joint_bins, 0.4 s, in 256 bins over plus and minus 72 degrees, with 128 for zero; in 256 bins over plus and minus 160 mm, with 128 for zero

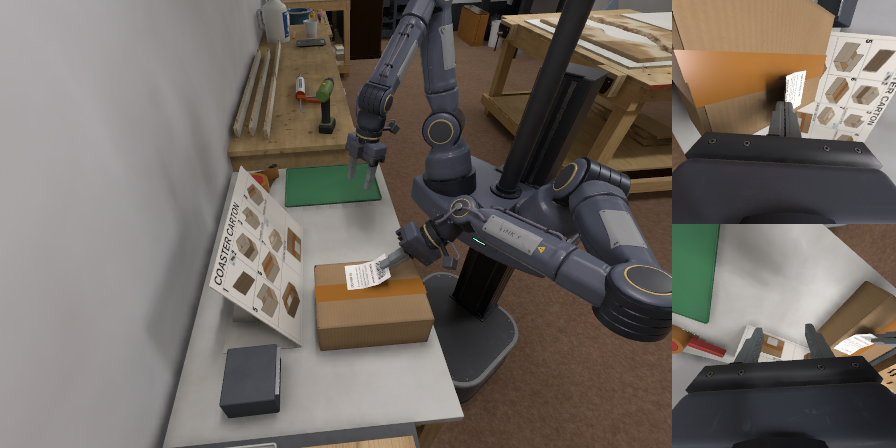R joints 61 0 60 129 -29 42 18, 348 -251 1043, 20 0 -98, 0 100 0, 60. L joints 28 75 65 127 -138 63 -13, 458 -23 961, 62 -41 -67, 55 -38 74, 0. Torso joints 580. Base. Camera 873 329 1591, -44 -59 -68, -78 62 -3

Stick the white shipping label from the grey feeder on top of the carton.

128 128 128 128 128 128 128 139 129 130 126 129 125 128 129 47 128 128 128 128
